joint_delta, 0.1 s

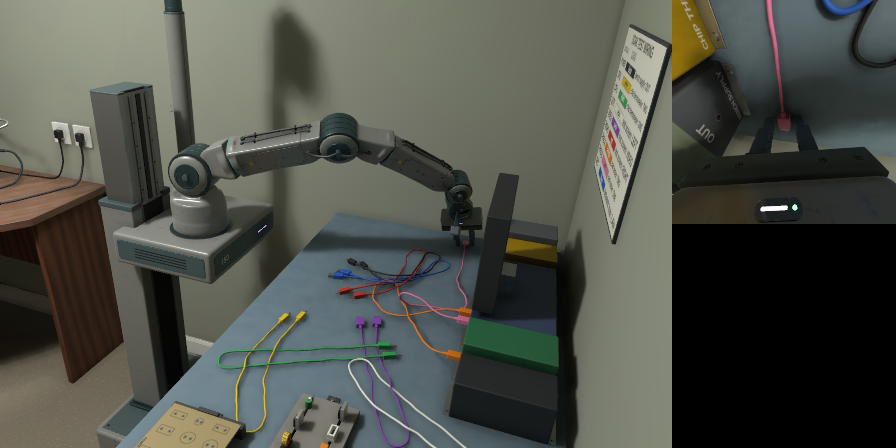R joints -10 69 28 56 -7 41 -75, 724 350 20, 15 42 -89, -98 -7 -20, 30. Torso joints 522. Base. Camera 838 -1073 710, -31 85 -43, 93 36 3

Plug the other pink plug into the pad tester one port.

R497501496498497498502500 B500500500
